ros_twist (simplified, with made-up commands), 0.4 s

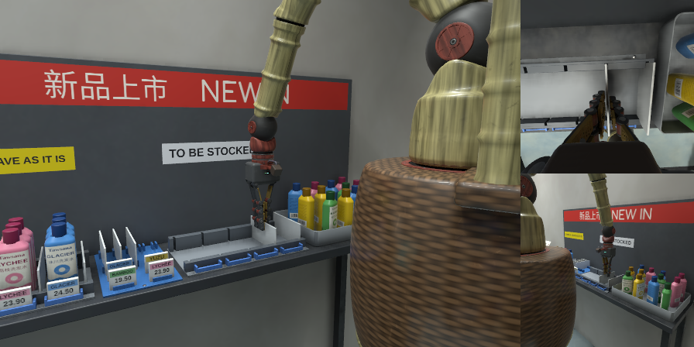R 540 -135 66, 0 0 -100, -42 -91 0, 9. Base. Camera -35 662 368, 58 -80 -16, -81 -59 0

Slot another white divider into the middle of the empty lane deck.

twist: {linear: {x: 0.000, y: -0.001, z: 0.027}, angular: {x: 0.00, y: 0.00, z: 0.00}}
gripper: {position: 0.018}
cmd_vel: {linear: {x: 0.000, y: 0.000}, angular: {z: 0.000}}
